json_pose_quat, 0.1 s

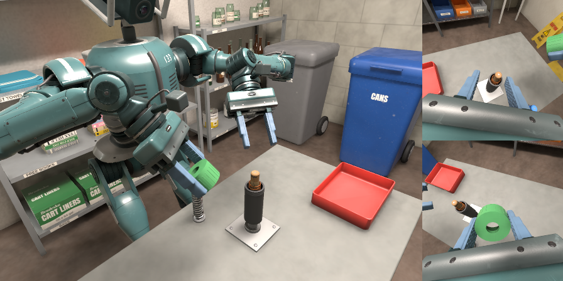R 515 -179 242, 53 37 -76, 57 -82 0, 57. L 505 7 232, 62 -44 -64, -59 -81 -1, 50. Base. Camera 805 -431 537, -63 60 -50, 71 70 -4
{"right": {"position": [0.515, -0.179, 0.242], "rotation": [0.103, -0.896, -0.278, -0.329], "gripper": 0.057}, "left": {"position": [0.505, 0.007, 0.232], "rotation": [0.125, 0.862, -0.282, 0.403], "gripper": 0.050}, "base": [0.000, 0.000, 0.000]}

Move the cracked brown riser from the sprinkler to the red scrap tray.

{"right": {"position": [0.514, -0.194, 0.245], "rotation": [0.111, -0.882, -0.279, -0.363], "gripper": 0.047}, "left": {"position": [0.505, -0.016, 0.232], "rotation": [0.133, 0.856, -0.291, 0.406]}}
